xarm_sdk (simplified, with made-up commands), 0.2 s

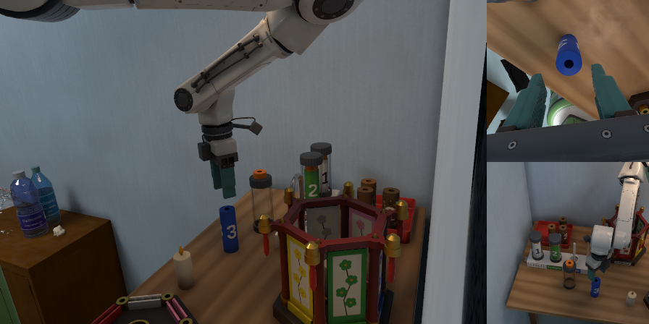R 412 339 164, 0 0 -100, 64 -77 0, 54. Base. Camera 701 -395 490, -29 90 -32, 96 28 -9
arm.set_servo_cartesian([411.5, 338.7, 164.2, -180.0, -0.2, 39.6])
arm.set_gripper_position(488)
base.move(0.0, 0.0, 0.0)

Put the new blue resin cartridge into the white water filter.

arm.set_servo_cartesian([411.6, 338.4, 156.9, -180.0, -0.2, 39.6])
